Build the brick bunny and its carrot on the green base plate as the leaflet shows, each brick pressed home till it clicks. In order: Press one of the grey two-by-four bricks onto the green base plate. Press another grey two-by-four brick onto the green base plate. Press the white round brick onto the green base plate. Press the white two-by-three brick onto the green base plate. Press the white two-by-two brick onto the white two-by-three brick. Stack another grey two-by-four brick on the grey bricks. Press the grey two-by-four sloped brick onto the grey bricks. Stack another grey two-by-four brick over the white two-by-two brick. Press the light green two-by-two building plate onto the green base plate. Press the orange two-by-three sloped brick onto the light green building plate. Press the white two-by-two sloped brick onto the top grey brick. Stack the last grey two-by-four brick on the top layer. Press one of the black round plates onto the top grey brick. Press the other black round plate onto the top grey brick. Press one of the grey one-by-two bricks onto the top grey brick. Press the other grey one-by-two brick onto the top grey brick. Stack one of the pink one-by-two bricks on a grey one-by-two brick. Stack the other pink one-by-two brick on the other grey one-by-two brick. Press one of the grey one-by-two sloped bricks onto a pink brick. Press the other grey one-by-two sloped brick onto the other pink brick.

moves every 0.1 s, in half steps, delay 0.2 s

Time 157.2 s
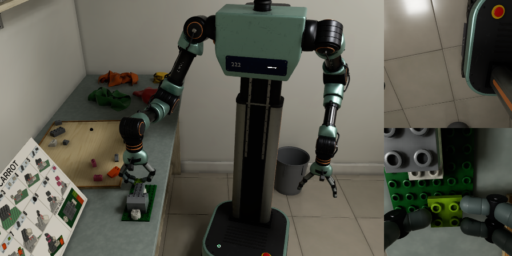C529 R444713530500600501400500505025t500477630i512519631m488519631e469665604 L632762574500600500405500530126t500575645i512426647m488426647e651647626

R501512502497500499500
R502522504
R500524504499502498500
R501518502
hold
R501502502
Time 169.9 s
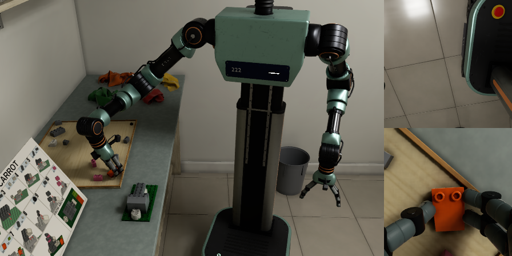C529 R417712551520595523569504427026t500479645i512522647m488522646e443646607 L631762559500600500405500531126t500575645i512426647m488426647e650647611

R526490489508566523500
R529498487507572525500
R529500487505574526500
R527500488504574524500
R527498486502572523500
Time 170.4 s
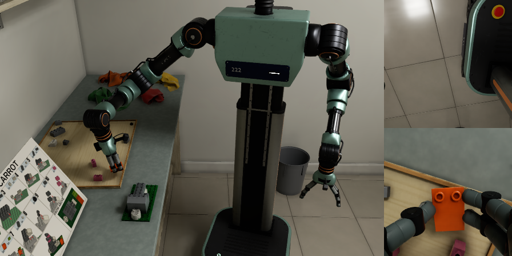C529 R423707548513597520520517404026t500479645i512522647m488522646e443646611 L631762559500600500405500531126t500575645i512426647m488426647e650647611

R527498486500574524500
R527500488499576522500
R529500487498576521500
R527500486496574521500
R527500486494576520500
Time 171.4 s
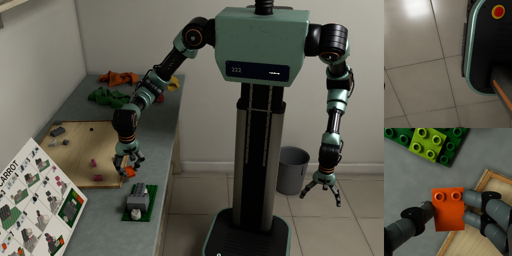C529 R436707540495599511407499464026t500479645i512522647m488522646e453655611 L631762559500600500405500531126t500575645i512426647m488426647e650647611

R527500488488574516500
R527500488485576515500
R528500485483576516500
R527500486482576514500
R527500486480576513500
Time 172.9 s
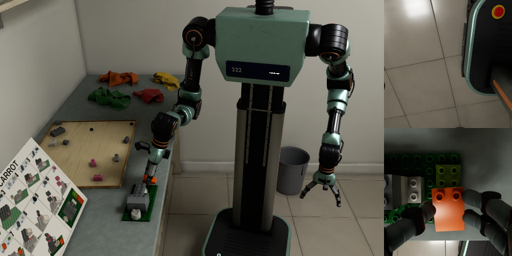C529 R455708529469595499505503600026t500479645i512522647m488522646e492672604 L631762559500600500405500531126t500575645i512426647m488426647e650647611

hold
hold
R500500500
hold
Rt500521491i500480492
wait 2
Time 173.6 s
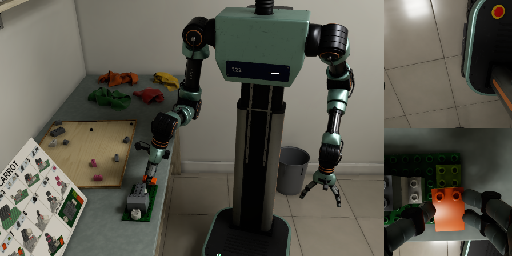C529 R455708529469595499505503600026t500479645i512522647m488522646e492672604 L631762559500600500405500531126t500575645i512426647m488426647e650647611

R504504500503504501500
R508510499503508503500
R505516498503506501500
R500522500
R496522502
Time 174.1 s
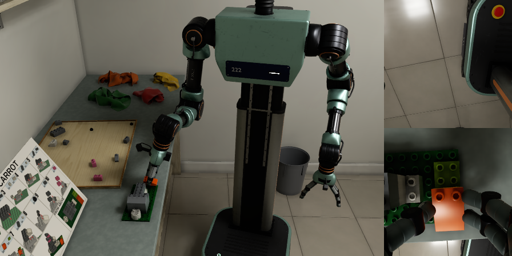C529 R456710529468595502508501600026t500479645i512521646m488522646e495673602 L631762559500600500405500531126t500575645i512426647m488426647e650647611

R498516501
R500508500
hold
hold
R501510502
R501518502
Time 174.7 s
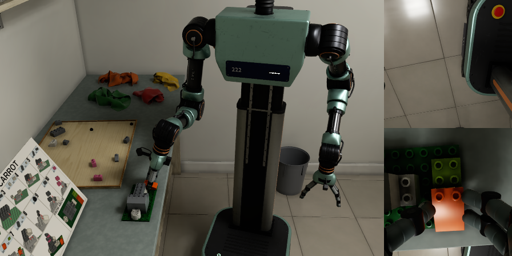C529 R455714529468595502508501600026t500479645i512521646m488522646e495673603 L631762559500600500405500531126t500575645i512426647m488426647e650647611

R502522504
R502526504
R502524504t500523491i500482494m500482494
hold
R501516502
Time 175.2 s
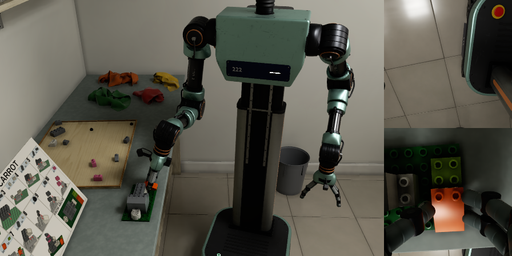C529 R455715529467594501508502600025t500479644i512521646m488521646e496673603 L631762559500600500405500531126t500575645i512426647m488426647e650647611

R501508502
R501502502
R501498502
R501496502
hold
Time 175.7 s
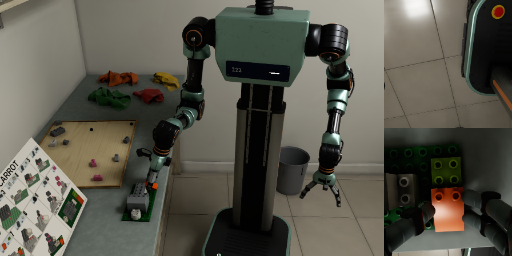C529 R455715529468595502508501600026t500479645i512521646m488522646e495673603 L631762559500600500405500531126t500575645i512426647m488426647e650647611

R500498500
hold
Rt500517494i500486496m500486496
Rt500506498i500495499m500495499
Rt500499500i500501500m500501500
Rt500498500i500502500m500502500
Rt500498500i500502500m500502500
hold
Rt500499500
hold
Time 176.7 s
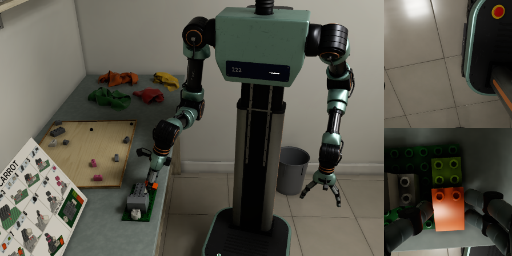C529 R455715529468595502508501600031t500476645i512524647m488525647e495673603 L631762559500600500405500531126t500575645i512426647m488426647e650647611

R498494501
R496472502t500499500
R490452502500498500500
R457458511502494495500t500499500
R420476518504490489500t500499500i500501500
R400490522507488486500t500499500
R395494525507486486500t500499500m500501500
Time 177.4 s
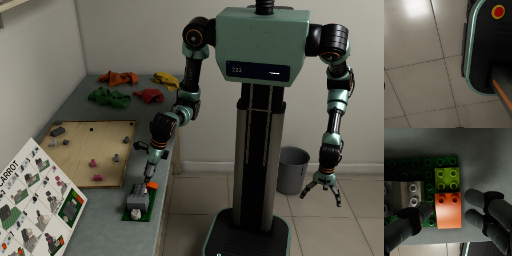C529 R452707530470595502506500600032t500475645i512525647m488525647e487672604 L631762559500600500405500531126t500575645i512426647m488426647e650647611

R396496526504486485500
R399496529504486485500
R402494535504486485500
R404494540504486485500
R407496546502486486500
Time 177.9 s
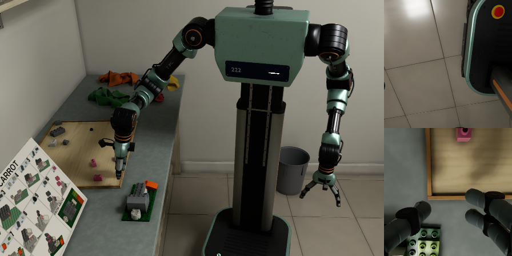C529 R421706538483599504492494599035t500474645i512525647m488525647e445647614 L631762559500600500405500531126t500575645i512426647m488426647e650647611

R409496551502486486500
R411494557502486486500
R415494560502486486500
R417496561502486486500
R417496565501486487500
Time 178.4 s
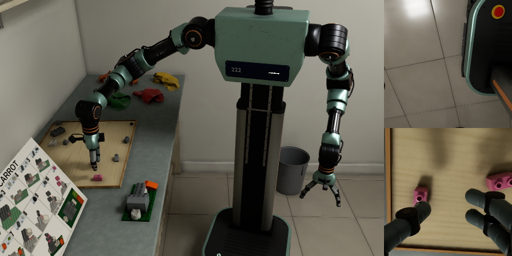C529 R396705553497600506478494597035t500474645i512525647m488526647e433628618 L631762559500600500405500531126t500575645i512426647m488426647e650647611

R420496566501486488500
R424496566501486488500
R443498554502490490500
R460498538501492493500
R480498520
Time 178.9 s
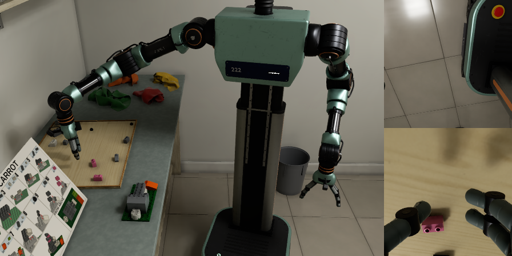C529 R375704570508599507466497594035t500474645i512525647m488526647e431626614 L631762559500600500405500531126t500575645i512426647m488426647e650647611

R496498506502498499500
hold
hold
hold
hold
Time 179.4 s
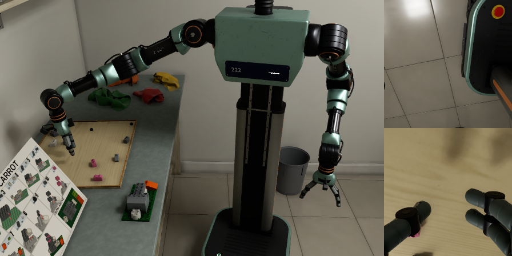C529 R370704575512599508462498593035t500474645i512525647m488526647e430628608 L631762559500600500405500531126t500575645i512426647m488426647e650647611

hold
R504496498
hold
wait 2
B500497499
B499486495
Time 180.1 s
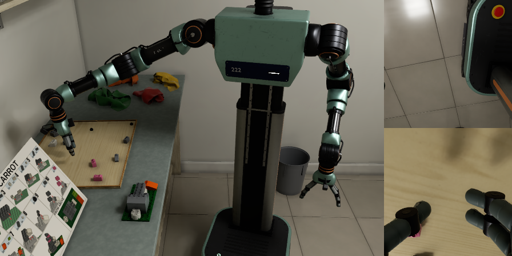C529 R370704575512599508462497593035t500474645i512525647m488526647e430628608 L631762559500600500405500531126t500575645i512426647m488426647e650647611

B497471490
B496458486
B495449483
B494445482
B494448483
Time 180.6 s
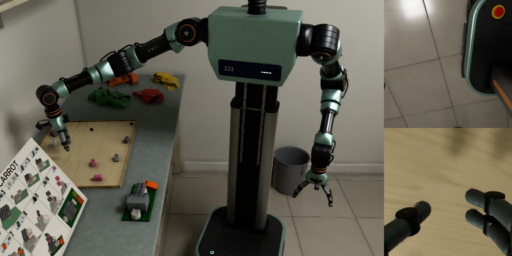C529 R357703587512599508465497594035t500474645i512525647m488526647e415628621 L617763562500600501406500534126t500575645i512426647m488426647e634647615

B496456485
B497468489
B498483494
hold
hold
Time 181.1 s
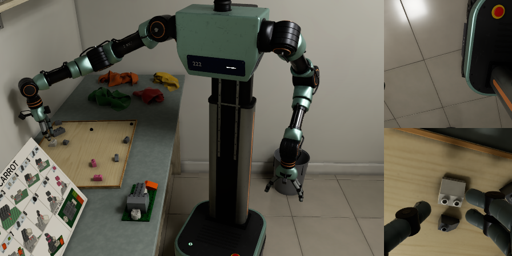C529 R334705608513599506471498596035t500474645i512525647m488526647e397627637 L592762570501600500408501539126t500575645i512426647m488426647e616647620

hold
hold
hold
hold
hold
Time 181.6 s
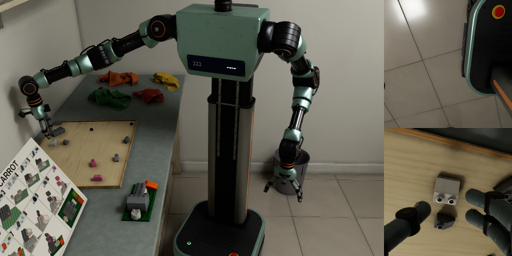C529 R335704608512599507471497596035t500474645i512525647m488526647e398628636 L593762569500600500408500539126t500575645i512426647m488426647e616647620

hold
hold
R503498501500502500500t500499501i500501500m500501500
R505500502500510500500t500493501i500506500m500506500
R507502501500518500500t500494500
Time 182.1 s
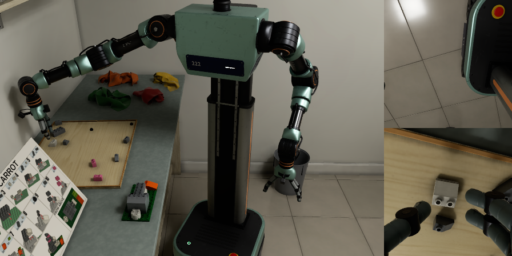C529 R335704608513599507471497596035t500474645i512525647m488526647e398627636 L593762569500600500408500539126t500575645i512426647m488426647e616647620

R510502501501526502500
R514506501501530502500
R513518502500524500500t500499500
R507532501500516500500
R504540500500508500500
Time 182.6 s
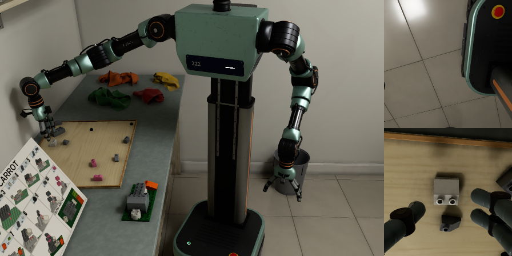C529 R337706609513599504491497600046t500468645i512531647m488531647e398628639 L593762569500600500408500539126t500575645i512426647m488426647e616647620

R502536499
R502522499
hold
hold
hold
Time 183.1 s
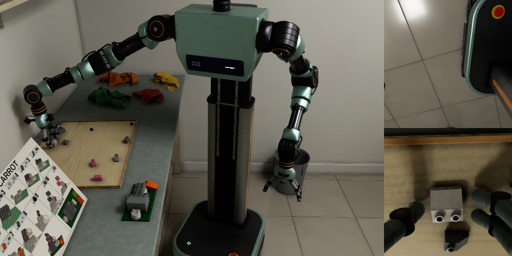C529 R337715609514599504496497600047t500467646i512531647m488531647e400632634 L593762569500600500408500539126t500575645i512426647m488426647e616647620

hold
hold
Rt500505500i500494500m500495500
hold
Rt500505500i500494500m500495500
Rt500505500i500494500m500495500
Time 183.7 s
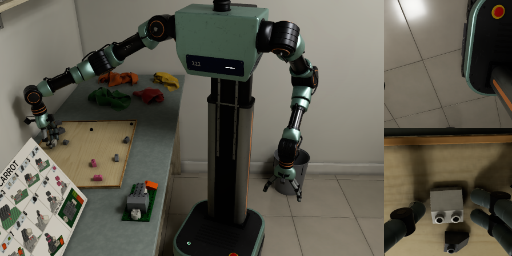C529 R337715609514599504496497600040t500471646i512528647m488528647e400632634 L593762569500600500408500539126t500575645i512426647m488426647e616647620

Rt500505500i500494500m500495500
Rt500505500i500494500m500495500
Rt500505500i500494500m500495500
Rt500500499i500499500m500495500
Rt500506498i500495498m500496499
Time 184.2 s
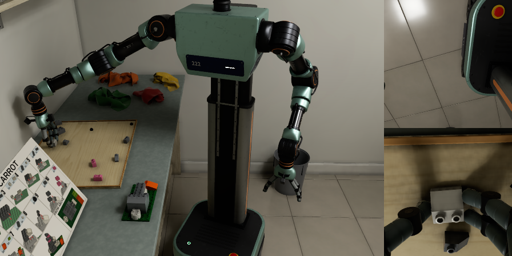C529 R337715609514599504496497600029t500476646i512521647m488522647e400632634 L593762569500600500408500539126t500575645i512426647m488426647e616647620

Rt500516494i500487495m500489496
Rt500526489i500480492m500483493
Rt500528488i500479492m500481492
R502482499t500527488
R504456495498496501500i500479492
R516450480496478500500m500481493
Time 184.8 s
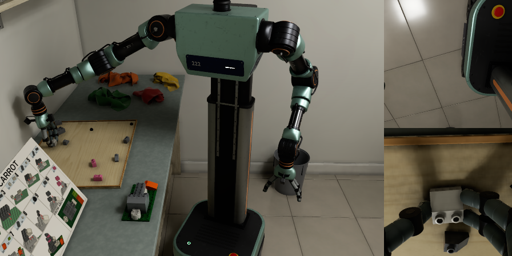C529 R337715609514599504496497600026t500478645i512520647m488521646e400632634 L593762569500600500408500539126t500575645i512426647m488426647e616647620

R535466456491450500500
R548482439488432500500
R551488431488426500500
R553490430488424500500
R551490431487426501500
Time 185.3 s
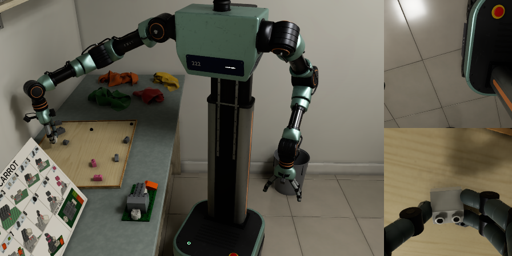C529 R345706598512599502457503590026t500478645i512520647m488521646e399628643 L593762569500600500408500539126t500575645i512426647m488426647e616647620

R549490432487426501500
R551490431488424500500
R551490431489424501500
R551490431489424504500
R552490432489424504500
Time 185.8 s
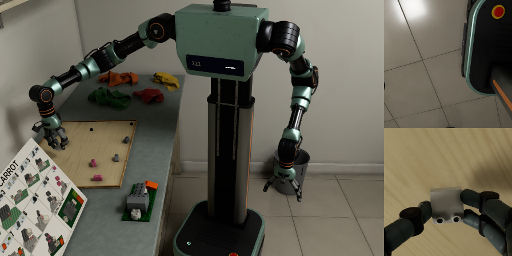C529 R358704578511599499408510538025t500478645i512520647m488521646e402635639 L593762569500600500408500539126t500575645i512426647m488426647e616647620

R550490433490426503500
R550490433490426503500
R551490431490426503500
R551492431491424505500
R551492431490424508500
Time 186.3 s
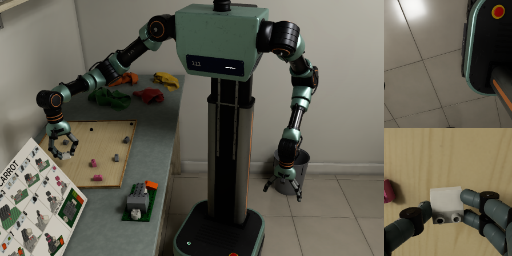C529 R370702561508600496404507474025t500478645i512520647m488521646e407643631 L593762569500600500408500539126t500575645i512426647m488426647e616647620

R550490433490426508500
R552490432492424507500
R552490432492424507500
R551490431492424507500
R549490432493424508500
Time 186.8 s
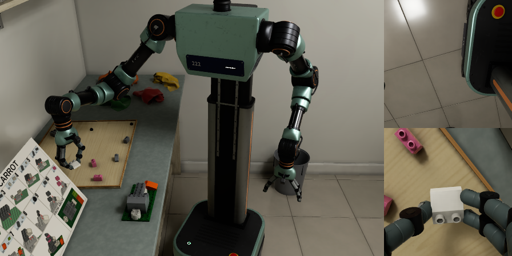C529 R384700539506600493452497413025t500478645i512520647m488521646e418655611 L593762569500600500408500539126t500575645i512426647m488426647e616647620

R550490433493424508500
R550490433493424508500
R550490433492424511500
R551492435492426511500
R552492432494422510500
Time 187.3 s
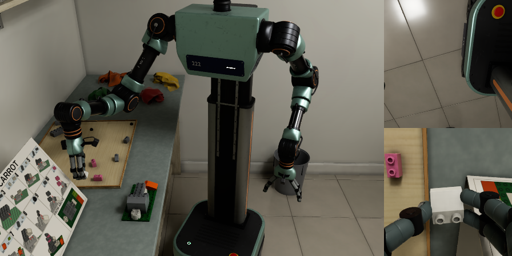C529 R396698522505599491516490402025t500478645i512520647m488521646e428658596 L593762569500600500408500539126t500575645i512426647m488426647e616647620

R549490432495424512500
R548490434495426512500
R550490433495424512500
R547490437495428512500
R541490445494438510500
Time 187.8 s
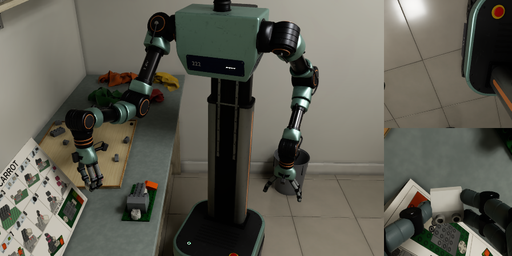C529 R409696503502599488577491437025t500478645i512520647m488521646e441656579 L593762569500600500408500539126t500575645i512426647m488426647e616647620

R530492463497456506500
R518494479497472504500
hold
hold
hold
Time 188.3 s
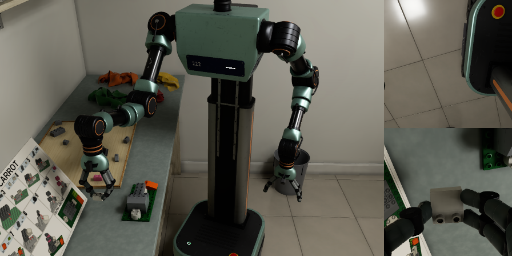C529 R419694489501599486599497484025t500478645i512520647m488521646e448652569 L593762569500600500408500539126t500575645i512426647m488426647e616647620

hold
hold
R497500504
R498500505
hold
Rt500525489m500480492
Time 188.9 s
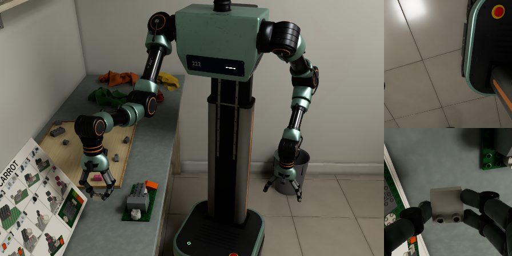C529 R418694489501599486599497483025t500478645i512520647m488521646e448652570 L593762569500600500408500539126t500575645i512426647m488426647e616647620

hold
hold
B493501502
B479502506
B464503511
B453505514
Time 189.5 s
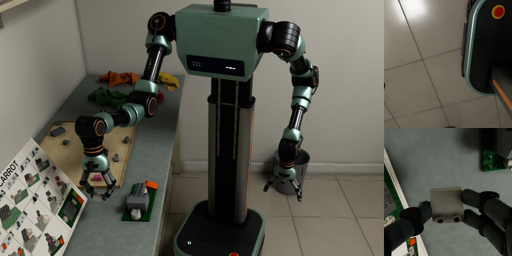C529 R421695491501599486599497484026t500478645i512520647m488520646e450652573 L595762572500600501408500538126t500575645i512426647m488426647e618647624

B446506517
R502496504 B443505517
B446505517
B456504514
B466503511
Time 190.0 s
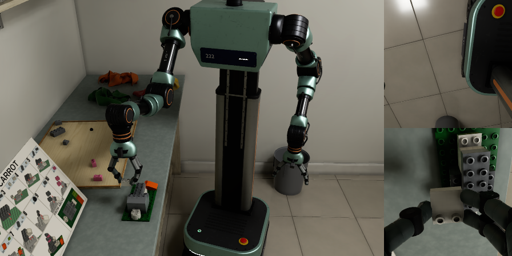C529 R442693512501599485599497490026t500478645i512520647m488520646e466652593 L611762603500600500405500533126t500575645i512426647m488426647e630647654

B482502506
hold
hold
hold
hold
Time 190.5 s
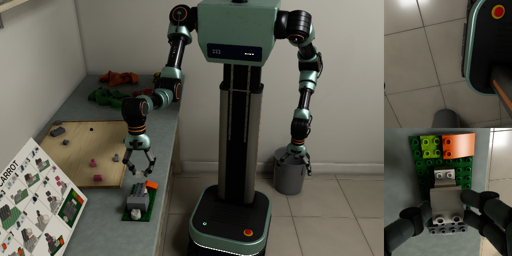C529 R449694518502599486600497492026t500478645i512520647m488520646e471652600 L615762613500600500405500531126t500575645i512426647m488426647e634647665

hold
hold
hold
hold
hold
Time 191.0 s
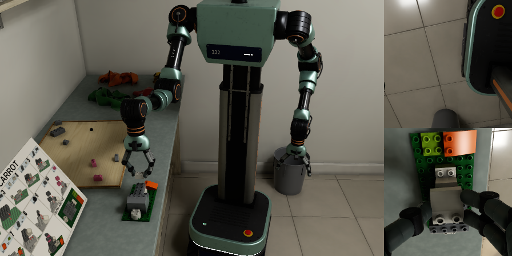C529 R449694518502599486600497492026t500478645i512520647m488520646e471652600 L615762613500600500405500531126t500575645i512426647m488426647e634647665

hold
R501508502
R503518501500502500500
R502520499
R500516500
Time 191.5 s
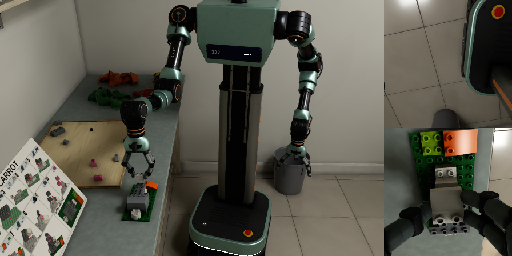C529 R449696517502599486600497492026t500478645i512520647m488520646e471652600 L615762613500600500405500531126t500575645i512426647m488426647e634647665

R499514503
R499512503
R501506502
R501500502
hold
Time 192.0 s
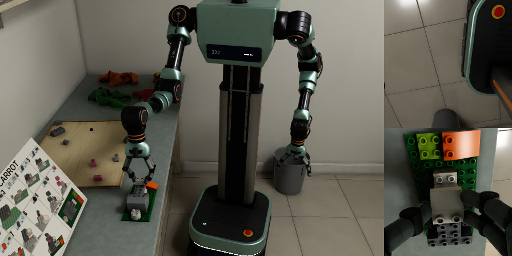C529 R449700517502599486600497491025t500478645i512520647m488520646e471653601 L615762613500600500405500531126t500575645i512426647m488426647e634647665

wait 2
R501498502497502499500
R500496500
R500498500
R500500500
R501506502
R500512504
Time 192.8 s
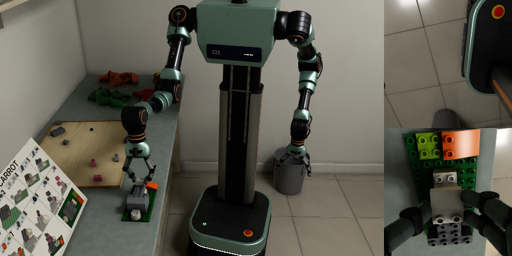C529 R449700517502599485599496491025t500478645i512520647m488520646e471653601 L615762613500600500405500531126t500575645i512426647m488426647e634647665

R500516504
R502516504
R502516504502500499500
R500514504
R500510504
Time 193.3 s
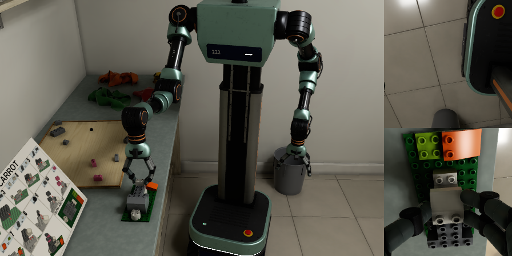C529 R449701517502599484599497491025t500478645i512520646m488520646e471653601 L616762613500600500405500531126t500575645i512426647m488426647e634647665

R502506504
R501502502
R501500502
hold
hold
